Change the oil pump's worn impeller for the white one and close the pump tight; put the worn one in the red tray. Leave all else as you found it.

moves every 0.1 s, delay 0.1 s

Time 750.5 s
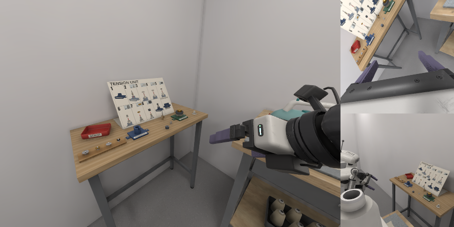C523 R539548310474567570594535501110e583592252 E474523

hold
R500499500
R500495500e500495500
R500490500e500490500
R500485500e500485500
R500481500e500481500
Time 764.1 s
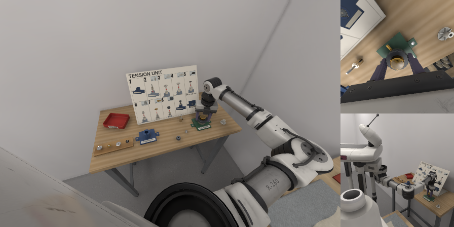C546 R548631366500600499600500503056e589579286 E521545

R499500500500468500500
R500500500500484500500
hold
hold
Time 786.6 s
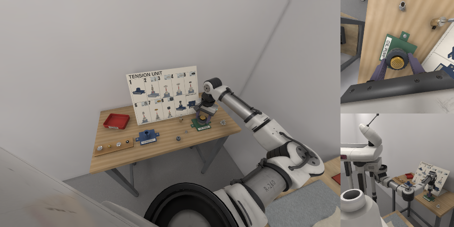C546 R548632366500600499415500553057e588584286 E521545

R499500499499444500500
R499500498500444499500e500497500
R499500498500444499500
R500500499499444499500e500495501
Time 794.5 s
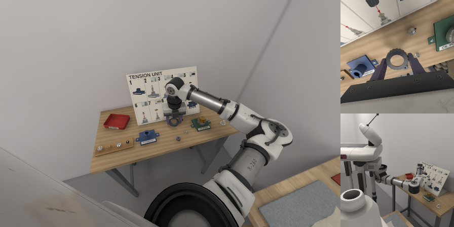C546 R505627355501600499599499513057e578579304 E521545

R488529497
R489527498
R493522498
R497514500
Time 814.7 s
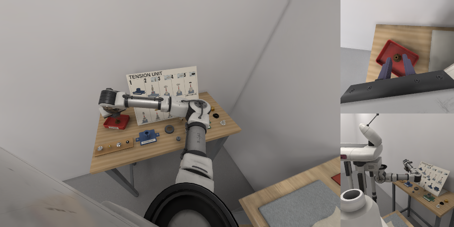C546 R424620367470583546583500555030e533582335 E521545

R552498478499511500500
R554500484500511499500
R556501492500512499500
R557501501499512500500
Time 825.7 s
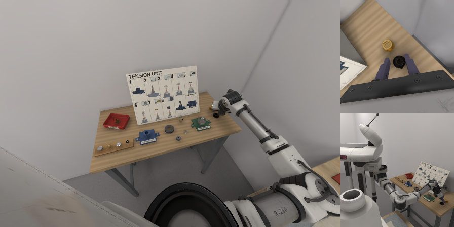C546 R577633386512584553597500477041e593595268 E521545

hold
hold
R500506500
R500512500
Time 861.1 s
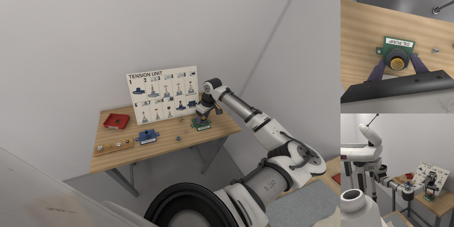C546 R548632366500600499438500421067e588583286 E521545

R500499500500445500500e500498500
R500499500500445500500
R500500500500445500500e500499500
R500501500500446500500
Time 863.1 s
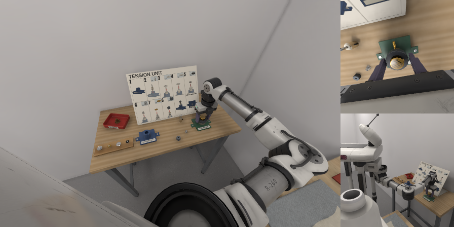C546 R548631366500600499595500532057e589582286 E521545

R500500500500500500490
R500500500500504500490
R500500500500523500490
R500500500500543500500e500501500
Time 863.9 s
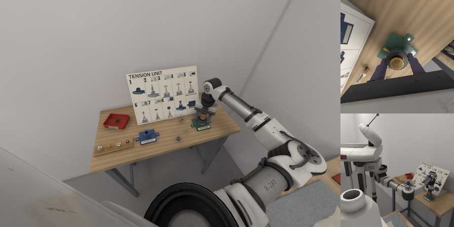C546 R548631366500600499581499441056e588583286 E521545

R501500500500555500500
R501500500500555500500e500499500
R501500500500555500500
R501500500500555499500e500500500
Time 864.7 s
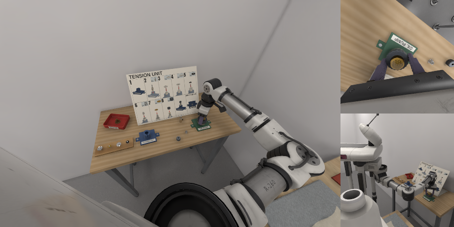C546 R548632366500600499442499418056e589584286 E521545

R501500499500555500500e500499500
R501500499500555500500
R501500499500555500500e500500500
R500500499500555500500
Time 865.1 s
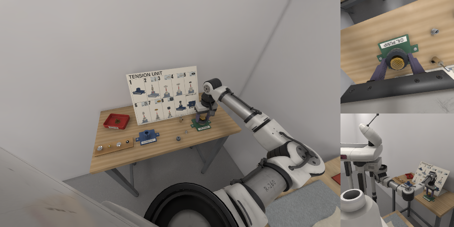C546 R548632366500600499401500487056e589584286 E521545

R500500499500555500500e500500500
R500500499500555500500
R500500499500555500500e500499500
R500500499500555500500
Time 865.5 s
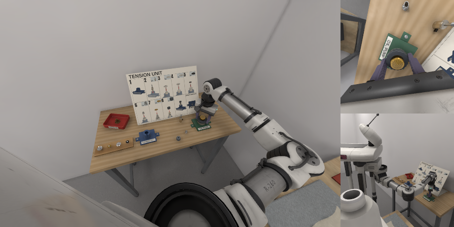C546 R548632366500600499423501564056e588584286 E521545

R500500499500555500500e500500500
R500500499500555500500
R500500499500555500500e500500500
R500500499500555500500
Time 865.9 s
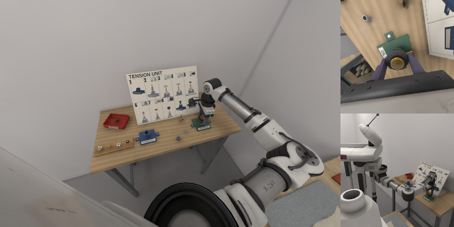C546 R548632366501600499496501600056e588584286 E521545

R500500499500555500500e500501500
R500500500500551500500
R500500500500532500500e500500500
hold
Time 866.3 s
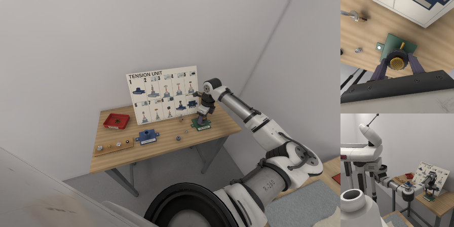C546 R548632366501600499566501575056e588585286 E521545

R500500500500502500500
hold
hold
R500500500500500500510
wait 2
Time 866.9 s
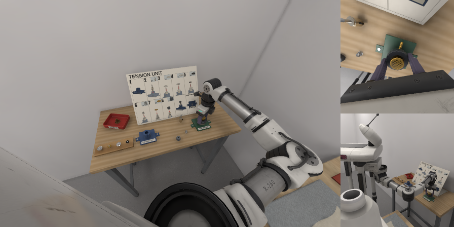C546 R548632366501600499569500572056e588585286 E521545

hold
hold
hold
R500500500500496500500
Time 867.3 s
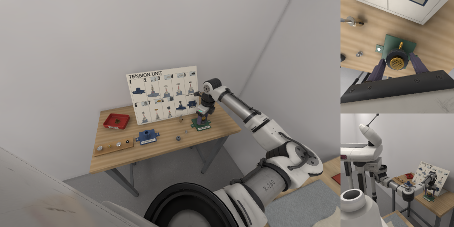C546 R548632366501600499569500572066e588585286 E521545

R500500500500477500500
R500500500500457500500e501499498
R500500500500448500500
R500500500500447500500e501498498
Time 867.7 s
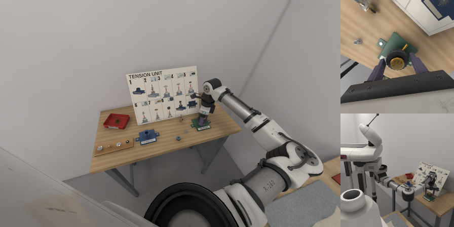C546 R548632366501600499522501597066e588585286 E521545

R500500500500446500500
R500500500500446500500e500498500
R500500500500446500500
R500500500500447500500e500496501
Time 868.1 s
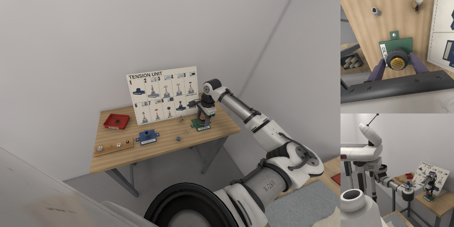C546 R548633366500600499454501589066e588585286 E521545

R500500500499447500500
R500499500499446500500
R500499500500446500500e500497500
R500501500500450500500
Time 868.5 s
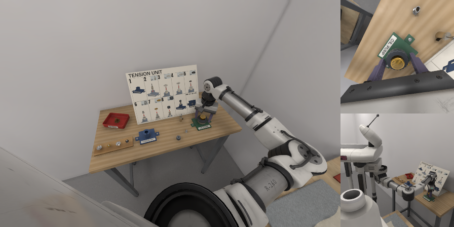C546 R548630366500600499404500528066e588582286 E521545

R500500500500469500500
R500501500500489500500
R500500500
R500500500500500500500
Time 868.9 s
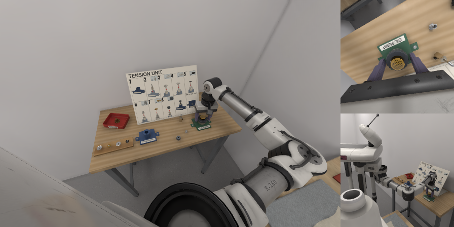C546 R548631366500600499401500490066e588582286 E521545

hold
R500500500500500500460
R500500500500500500460
R500500500500500500460
hold
R500500500500500500460
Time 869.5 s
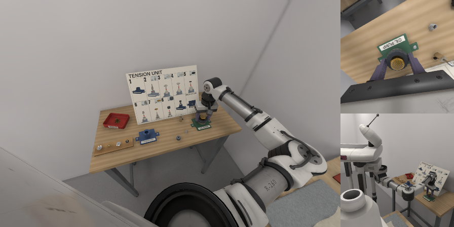C546 R548631366500600499401500490057e589582286 E521545

R500500500500500500490
R500500500500503500490
R500500500500520500490
R500500500500537500500e500498500
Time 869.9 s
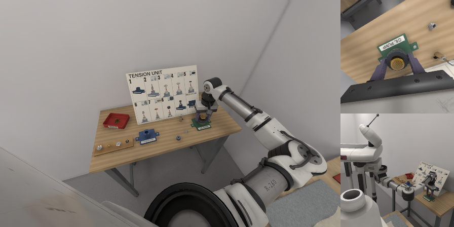C546 R548631366500600499400500495057e588582286 E521545

R500500500500545500500
R500500500500546500500
R500500500500546500500e500501500
R500500500500547500500
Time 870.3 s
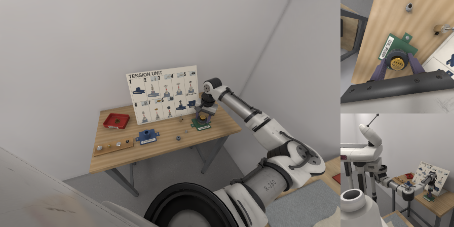C546 R548631366500600499424501565057e588583286 E521545

R501500500500547500500e500499500
R501500500500544500500
R501500500500532500500
R500500500500519500500
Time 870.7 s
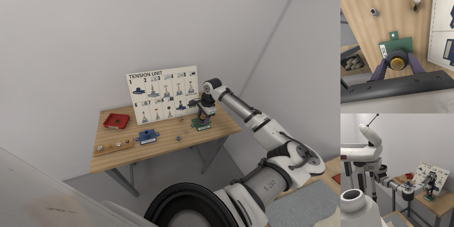C546 R548632366500600499471501596057e589584286 E521545

R500500500500513500500
R501500500500512500500
R501500499500509500500
R501500499500506500500e501497498
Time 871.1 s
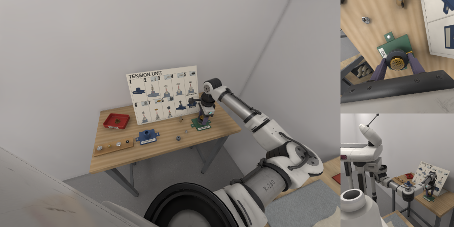C546 R548632366500600499490501599057e588585286 E521545

R501500500500505500500
R501500500500505500500
R501500500500505500500
R501500499500504500500
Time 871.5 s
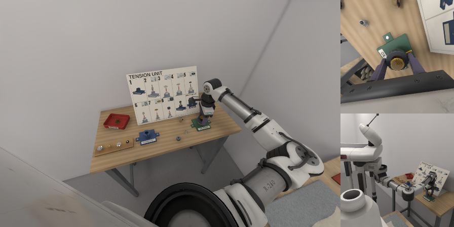C546 R548632366500600499497501600057e588584286 E521545

R500500499500504500500
R500500499500504500500
R500500499500505500500
R500500499500505500500
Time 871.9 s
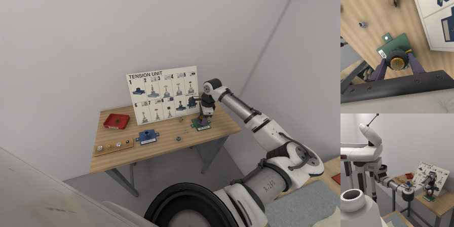C546 R548632366500600499502501600057e588585286 E521545

R500500499500505500500
R500500499500505500500
R500500499500507500500
R500500499500510500500
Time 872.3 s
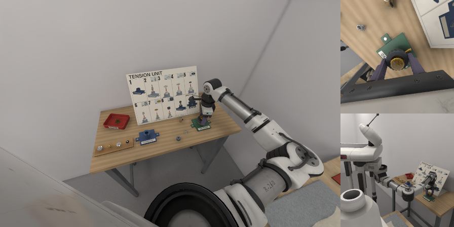C546 R548632366500600499508501600056e588585286 E521545

R500500500500500500500
hold
hold
hold
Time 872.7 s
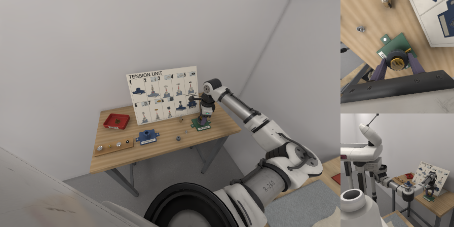C546 R548632366500600499510501599056e588585286 E521545

hold
R501500500500499500520
hold
hold
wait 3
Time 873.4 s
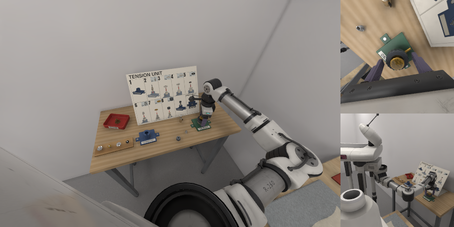C546 R548632366500600499510501600076e588585286 E521545

R499499500
R499489500
R500476499
R499467495
R496464490
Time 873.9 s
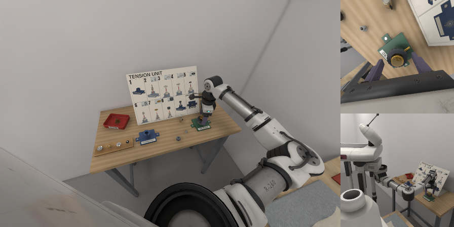C546 R548625366500600499510501600076e588581286 E521545

R492469478e505463485
R488477466e508462475
R486483459e508467469
R486486458e506477471
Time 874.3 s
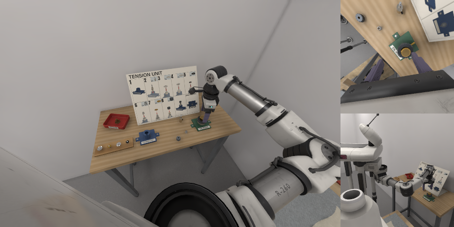C546 R545614357500600500510500600076e590571280 E521545

R490491470e504488480
R495496487
R499500498
hold
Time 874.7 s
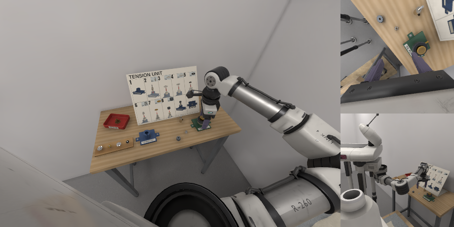C546 R541609345500600500510500600076e592564272 E521545

hold
hold
hold
hold
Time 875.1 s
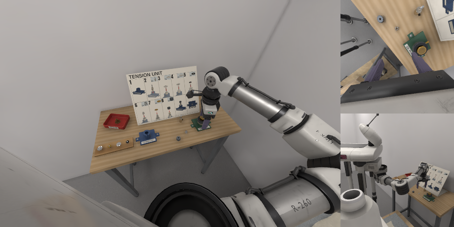C546 R541610344500600500510501600076e592564272 E521545

hold
hold
hold
hold
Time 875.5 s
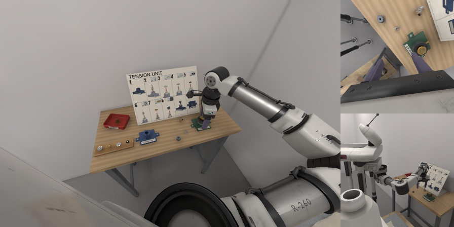C546 R541610344500600499510501600076e592565272 E521545

done
